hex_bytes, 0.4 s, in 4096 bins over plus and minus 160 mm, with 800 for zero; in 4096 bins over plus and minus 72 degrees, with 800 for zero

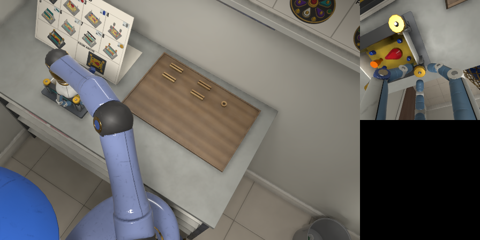R -301 1136 570, 0 100 0, 10 0 -99, 38, tips 0 -27 146, 23 13 147, -24 13 147. Base. Camera 2079, 7 91 40, 100 -7 0

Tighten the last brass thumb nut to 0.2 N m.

7FF7FF7F67FE8026A6BBE800800800800800800800800800800800800
